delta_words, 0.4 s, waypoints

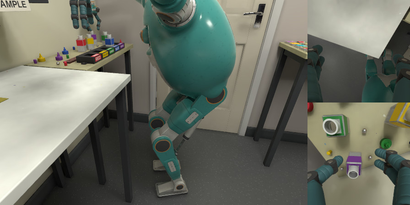R -419 137 1380, 1 100 0, -57 1 -82, 59, tips 0 -38 145, 12 38 146, -12 37 146. L -210 41 622, 0 100 0, -10 0 100, 126, tips 0 75 145, 12 -74 147, -12 -74 147. Base. Camera 1056, 0 46 89, 100 -1 0

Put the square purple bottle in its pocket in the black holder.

R left 33 down 2 away 39 cw 5 open 1t500500500i500500500m500500500 L right 0 B500500500
